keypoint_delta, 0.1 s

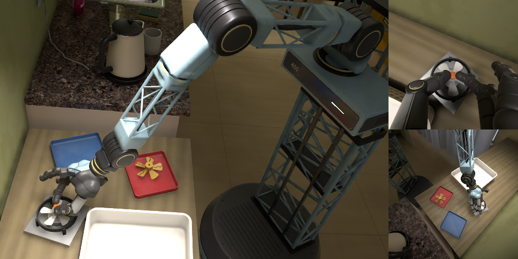R -242 1083 734, -61 76 -20, -40 -8 92, 9, tips 0 -17 175, 30 95 176, 0 15 177, -30 98 175. Camera 1974, 11 69 71, 99 -16 0

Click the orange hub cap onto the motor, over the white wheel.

R500500500497499508504501492t500518492i500500500m500472486r500497502
